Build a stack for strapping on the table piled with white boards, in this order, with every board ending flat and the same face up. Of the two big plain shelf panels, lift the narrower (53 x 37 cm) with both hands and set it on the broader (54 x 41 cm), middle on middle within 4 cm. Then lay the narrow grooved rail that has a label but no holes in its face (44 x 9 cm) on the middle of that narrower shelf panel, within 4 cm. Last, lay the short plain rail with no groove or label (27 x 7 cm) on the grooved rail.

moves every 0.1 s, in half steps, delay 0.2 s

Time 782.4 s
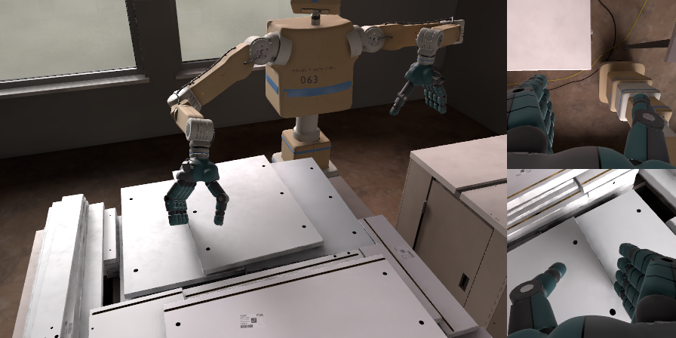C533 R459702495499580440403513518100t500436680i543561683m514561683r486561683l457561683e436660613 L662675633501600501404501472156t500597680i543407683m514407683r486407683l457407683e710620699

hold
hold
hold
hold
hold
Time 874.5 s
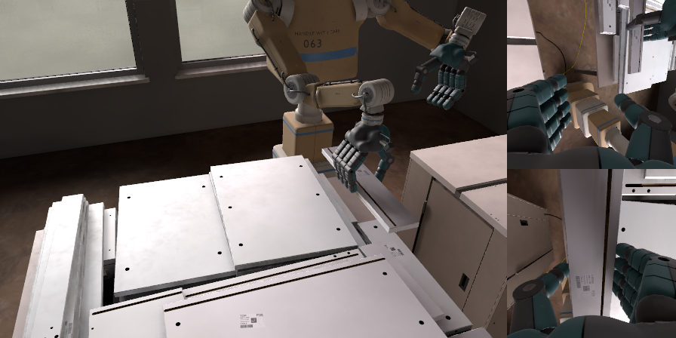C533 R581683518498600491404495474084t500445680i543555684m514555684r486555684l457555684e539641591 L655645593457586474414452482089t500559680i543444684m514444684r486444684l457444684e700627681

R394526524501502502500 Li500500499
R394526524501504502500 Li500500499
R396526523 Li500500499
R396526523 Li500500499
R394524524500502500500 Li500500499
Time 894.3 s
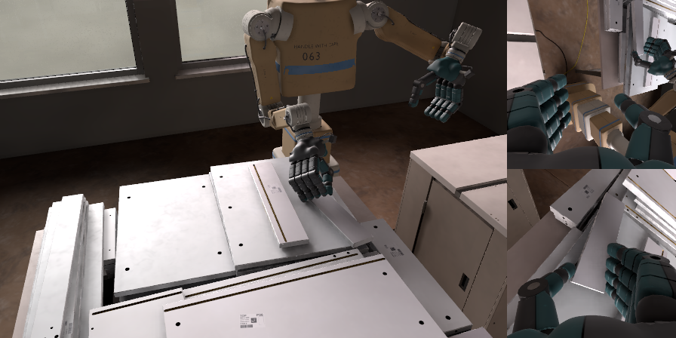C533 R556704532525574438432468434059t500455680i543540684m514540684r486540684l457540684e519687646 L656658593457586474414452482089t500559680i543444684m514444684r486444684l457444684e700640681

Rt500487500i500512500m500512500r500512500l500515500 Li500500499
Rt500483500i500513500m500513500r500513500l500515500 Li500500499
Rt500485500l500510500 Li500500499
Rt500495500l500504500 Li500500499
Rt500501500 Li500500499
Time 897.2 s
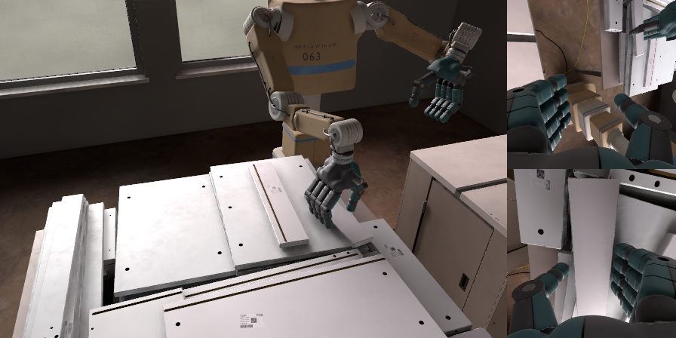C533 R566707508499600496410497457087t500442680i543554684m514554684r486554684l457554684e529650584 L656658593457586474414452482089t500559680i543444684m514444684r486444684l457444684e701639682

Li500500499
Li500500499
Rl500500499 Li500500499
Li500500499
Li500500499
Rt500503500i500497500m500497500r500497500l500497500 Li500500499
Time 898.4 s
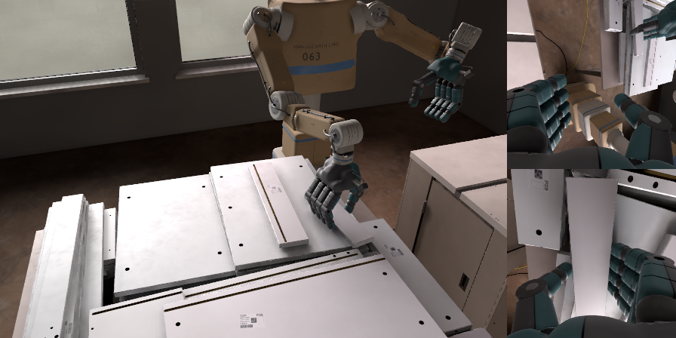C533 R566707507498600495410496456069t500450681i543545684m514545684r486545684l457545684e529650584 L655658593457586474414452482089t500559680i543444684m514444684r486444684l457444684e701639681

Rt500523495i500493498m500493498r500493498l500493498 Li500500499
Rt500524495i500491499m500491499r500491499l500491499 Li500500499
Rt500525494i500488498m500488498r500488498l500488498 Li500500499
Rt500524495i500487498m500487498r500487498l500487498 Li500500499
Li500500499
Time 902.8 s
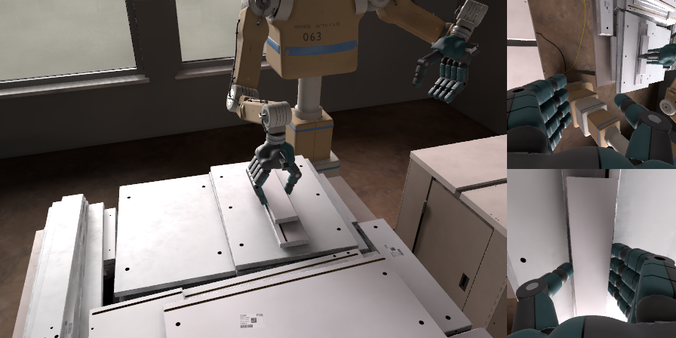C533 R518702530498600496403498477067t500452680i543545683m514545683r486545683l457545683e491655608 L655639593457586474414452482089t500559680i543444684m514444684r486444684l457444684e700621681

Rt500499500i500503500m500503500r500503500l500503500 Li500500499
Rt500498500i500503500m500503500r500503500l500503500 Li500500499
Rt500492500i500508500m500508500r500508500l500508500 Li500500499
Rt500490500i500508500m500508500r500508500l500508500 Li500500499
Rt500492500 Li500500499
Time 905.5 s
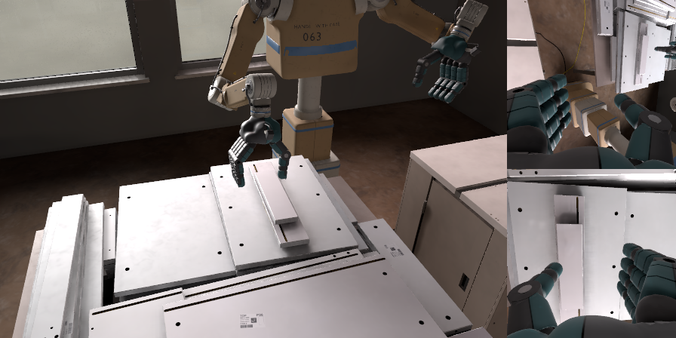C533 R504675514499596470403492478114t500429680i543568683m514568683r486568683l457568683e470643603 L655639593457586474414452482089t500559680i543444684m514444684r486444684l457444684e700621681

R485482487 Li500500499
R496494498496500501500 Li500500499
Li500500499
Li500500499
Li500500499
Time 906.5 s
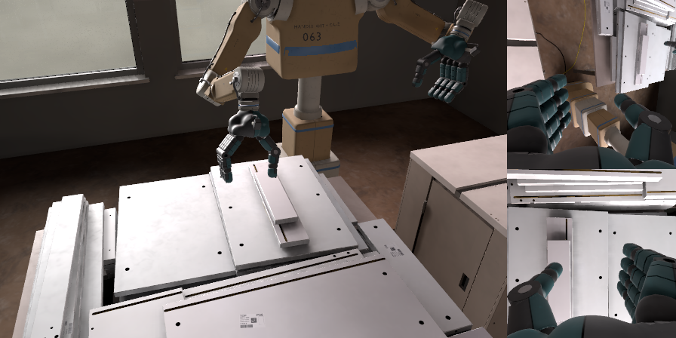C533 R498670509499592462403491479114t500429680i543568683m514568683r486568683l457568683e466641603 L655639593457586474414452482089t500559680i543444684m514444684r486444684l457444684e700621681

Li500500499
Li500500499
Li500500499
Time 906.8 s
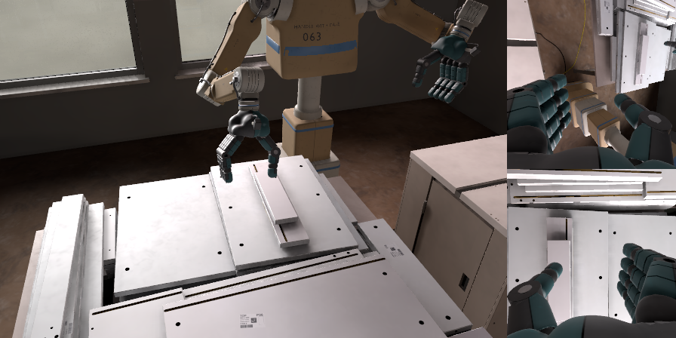C533 R498670509499592462403491479114t500429680i543568683m514568683r486568683l457568683e466641603 L655639593457586474414452482089t500559680i543444684m514444684r486444684l457444684e700621681

Li500500499
Li500500499
Li500500499
Li500500499
Li500500499
Li500500499
Li500500499
Li500500499
Li500500499
Li500500499
Li500500499
Li500500499
Li500500499
Li500500499
Li500500499
Li500500499
Li500500499
Li500500499
Li500500499
Li500500499
Li500500499
Li500500499
Li500500499
Li500500499
Li500500499
Li500500499
Li500500499
Li500500499
Li500500499
Li500500499
Li500500499
Li500500499
Li500500499
Li500500499
Li500500499
Li500500499
Li500500499
Li500500499
Li500500499
Li500500499
Li500500499
Li500500499
Li500500499
Li500500499
Li500500499
Li500500499
Li500500499
Li500500499
Li500500499
Li500500499
Li500500499
Li500500499
Li500500499
Li500500499
Li500500499
Li500500499
Li500500499
Li500500499
Li500500499
Li500500499
Li500500499
Li500500499
Li500500499
Li500500499
Li500500499
Li500500499
Li500500499
Li500500499
Li500500499
Li500500499
Li500500499
Li500500499
Li500500499
Li500500499
Li500500499
Li500500499
Li500500499
Li500500499
Li500500499
Li500500499
Li500500499
Li500500499
Li500500499
Li500500499
Li500500499
Li500500499
Li500500499
Li500500499
Li500500499
Li500500499
Li500500499
Li500500499
Li500500499
Li500500499
Li500500499
Li500500499
Li500500499
Li500500499
Li500500499
Li500500499
Li500500499
Li500500499
Li500500499
Li500500499
Li500500499
Li500500499
Li500500499
Li500500499
Li500500499
Li500500499
Li500500499
Li500500499
Li500500499
Li500500499
Li500500499
Li500500499
Li500500499
Li500500499
Li500500499
Li500500499
Li500500499
Li500500499
Li500500499
Li500500499
Li500500499
Li500500499
Li500500499
Li500500499
Li500500499
Li500500499
Li500500499
Li500500499
Li500500499
Li500500499
Li500500499
Li500500499
Li500500499
Li500500499
Li500500499
Li500500499
Li500500499
Li500500499
done
